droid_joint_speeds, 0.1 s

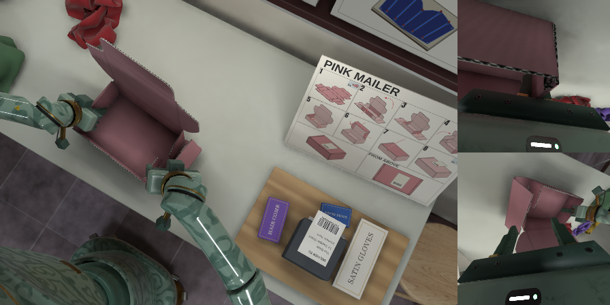R joints 73 44 -59 118 108 -92 68, 469 -99 176, 21 50 -84, -49 80 35, 69. L joints 89 46 -105 110 67 -72 94, 534 196 25, 48 -4 -87, 10 100 1, 9. Torso joints 315. Base. Camera 381 -339 1135, 20 14 -97, 52 -86 -1

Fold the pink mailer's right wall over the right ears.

[-0.43, 0.36, 0.23, 0.17, -0.42, 0.56, 0.18, 0.38, 0.05, -0.01, -0.07, 0.00, -0.01, 0.04, 0.02, 0.93, 0.001, 0.000, 0.000, 0.00]
